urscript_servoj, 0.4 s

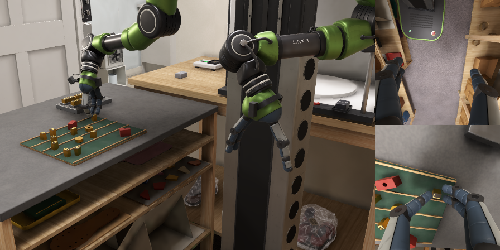R joints 88 2 74 33 -93 62, 145 -571 41, -5 -3 -100, -89 -46 6, 19, tips 0 -19 145, 12 17 147, -12 17 147. L joints -35 -32 118 -34 -109 -60, 224 189 139, 0 0 -100, 0 100 0, 126, tips 0 75 145, 12 -74 147, -12 -74 147. Torso joints 838. Base. Camera 955 643 533, -69 -63 -36, -68 74 0
servoj([1.5339, 0.0417, 1.2902, 0.5696, -1.6292, 1.0760]) # right
rq_move(217) # right
set_thumb([0.000, -0.019, 0.145]) # right
set_index([0.012, 0.017, 0.147]) # right
set_middle([-0.012, 0.017, 0.147]) # right
servoj([-0.6170, -0.5517, 2.0620, -0.5873, -1.8970, -1.0392]) # left
rq_move(0) # left
set_thumb([0.000, 0.075, 0.145]) # left
set_index([0.012, -0.074, 0.147]) # left
set_middle([-0.012, -0.074, 0.147]) # left
set_torso([0.838])
set_base([0.000, 0.000, 0.0000])

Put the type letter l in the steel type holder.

servoj([1.5334, 0.0513, 1.2549, 0.5691, -1.6060, 1.0610]) # right
rq_move(233) # right
set_thumb([0.000, -0.015, 0.145]) # right
set_index([0.012, 0.012, 0.147]) # right
set_middle([-0.012, 0.012, 0.147]) # right
